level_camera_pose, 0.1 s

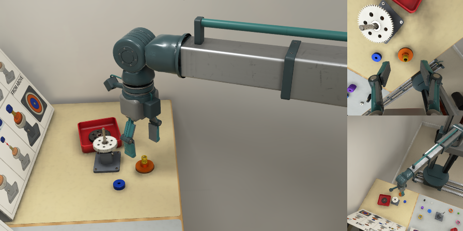R -77 564 762, 0 100 0, 66 0 75, 63. Camera 634, -1 54 84, 100 1 0
R481641441500600500566500575063

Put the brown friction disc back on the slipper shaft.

R481645441500600500562500578063
